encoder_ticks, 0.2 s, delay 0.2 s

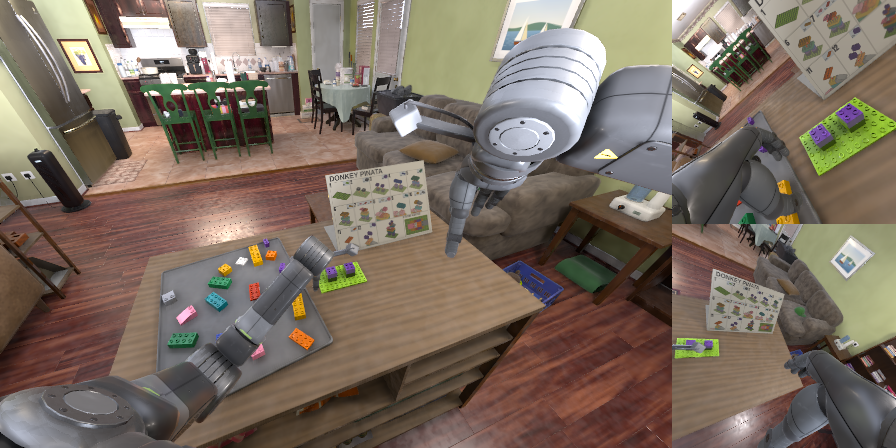R joints 114 18 -83 102 -101 96 -97, 437 7 427, 0 0 -100, 100 0 0, 96, tips 15 -12 123, 21 106 124, 4 106 125, -13 107 122, -28 104 102. L joints 24 22 -15 98 -5 -95 53, 509 327 79, 0 2 -100, -72 -70 -2, 53, tips 15 -12 124, 23 -80 125, 7 -81 125, -10 -41 65, -22 -40 59. Torso joints 373. Base. Camera 72 39 661, 73 35 -59, 43 -90 0
3349,2252,1107,3206,897,3136,939,96,15,-12,123,21,106,124,4,106,125,-13,107,122,-28,104,102,2319,2296,1881,3166,1988,971,2656,53,15,-12,124,23,-80,125,7,-81,125,-10,-41,65,-22,-40,59,373,0,0,2048

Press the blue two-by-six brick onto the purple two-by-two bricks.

3349,2252,1106,3205,896,3136,938,96,15,-12,123,21,106,124,4,106,125,-13,107,122,-28,104,102,2128,2382,1999,3362,2051,953,2644,53,15,-12,124,23,-80,125,7,-80,125,-10,-41,66,-21,-39,59,373,0,0,2048
